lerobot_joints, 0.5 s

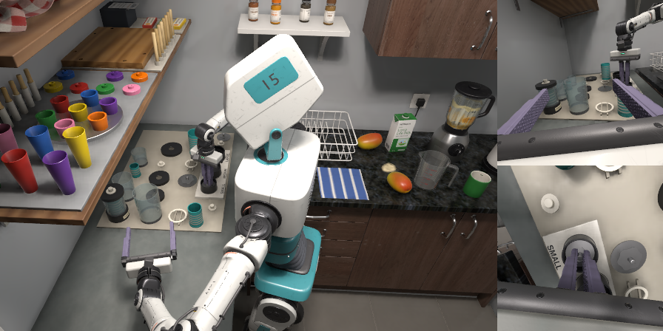R joints 96 55 -107 120 -94 78 -15, 388 -230 64, 1 0 -100, 98 -19 1, 11. L joints 88 83 -126 118 -146 -39 -151, 422 172 188, 47 -88 0, -88 -47 0, 128. Torso joints 398. Base. Camera -104 815 1105, 22 -74 -64, -96 -29 1
{"right_j1.pos": 96.2, "right_j2.pos": 55.3, "right_j3.pos": -107.3, "right_j4.pos": 120.0, "right_j5.pos": -93.5, "right_j6.pos": 77.6, "right_j7.pos": -14.5, "right_grip.pos": 9, "left_j1.pos": 87.8, "left_j2.pos": 83.1, "left_j3.pos": -126.4, "left_j4.pos": 117.7, "left_j5.pos": -145.7, "left_j6.pos": -38.9, "left_j7.pos": -151.4, "left_grip.pos": 100, "t1.pos": 398.2, "forward.pos": 0.0, "left.pos": 0.0, "turn_left.pos": 0.0}

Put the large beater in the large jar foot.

{"right_j1.pos": 96.2, "right_j2.pos": 55.3, "right_j3.pos": -107.3, "right_j4.pos": 120.0, "right_j5.pos": -93.6, "right_j6.pos": 77.6, "right_j7.pos": -14.5, "right_grip.pos": 20, "left_j1.pos": 87.9, "left_j2.pos": 83.1, "left_j3.pos": -126.3, "left_j4.pos": 117.7, "left_j5.pos": -145.8, "left_j6.pos": -38.8, "left_j7.pos": -151.4, "left_grip.pos": 100, "t1.pos": 398.1, "forward.pos": 0.0, "left.pos": 0.1, "turn_left.pos": 0.0}
